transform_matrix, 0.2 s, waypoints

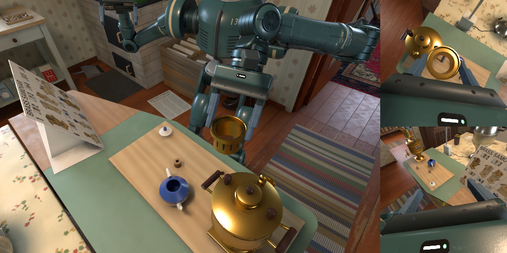R 286 -346 362, 72 52 -46, 63 -77 13, 110. L 611 226 335, 58 1 -81, 2 -100 0, 75. Base. Camera 930 323 672, -60 -36 -71, -47 88 -4
right matrix: 0.289 0.628 0.722 0.286 0.381 -0.768 0.515 -0.346 0.878 0.126 -0.461 0.362; gripper: 0.110
left matrix: 0.812 0.015 0.583 0.611 0.013 -1.000 0.007 0.226 0.583 0.002 -0.812 0.335; gripper: 0.075
base: 0.000 0.000 0.000

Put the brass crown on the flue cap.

right matrix: 0.290 0.628 0.722 0.286 0.381 -0.768 0.515 -0.346 0.878 0.126 -0.462 0.362
left matrix: 0.806 0.068 0.589 0.647 0.057 -0.998 0.036 0.264 0.590 0.005 -0.808 0.346; gripper: 0.065
